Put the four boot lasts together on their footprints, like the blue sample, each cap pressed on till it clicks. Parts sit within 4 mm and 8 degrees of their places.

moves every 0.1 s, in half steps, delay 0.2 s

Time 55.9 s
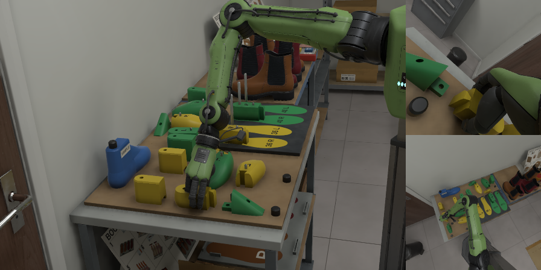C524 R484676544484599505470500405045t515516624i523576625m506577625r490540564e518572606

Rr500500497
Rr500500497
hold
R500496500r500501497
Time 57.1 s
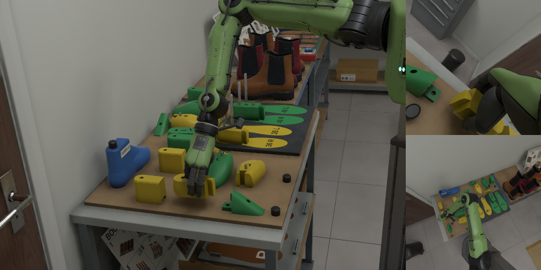C524 R484664543483599505470499405045t515516624i524576625m505577625r490542556e518559606

R503444506e500454500
R505444505e500454500
R505446505e500454500
R505446505e500454500
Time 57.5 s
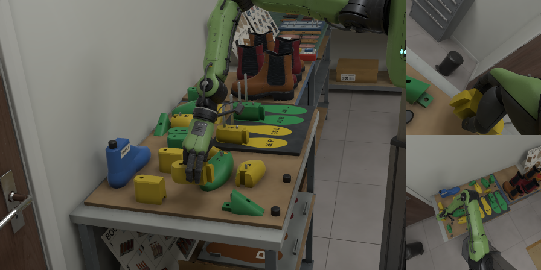C524 R484654543483599504470499405045t515516624i524576625m505577625r490543556e518549606

R503446506e500454500
R503446504e500454500
R503446504e500454500
R505452503e500454500
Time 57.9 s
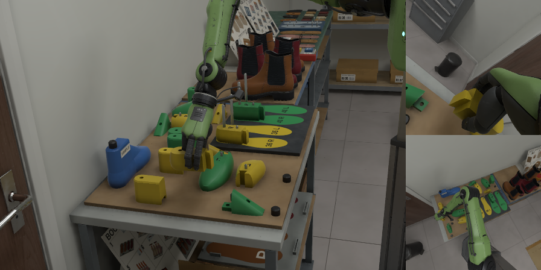C524 R484644543483599505470499405045t515516624i524576625m505577625r490543556e518539606

R503462504e500460500
R503476504e500476500
Re500492500
R500500498
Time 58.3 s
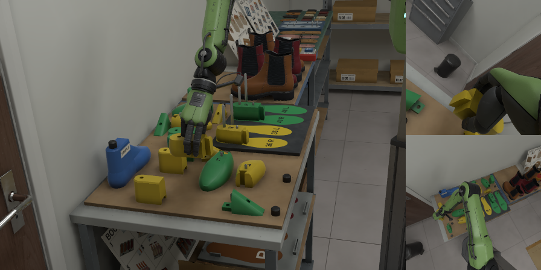C524 R484636544484599505470500405045t515516624i524576625m505577625r490543556e518531606

hold
hold
hold
R502494498
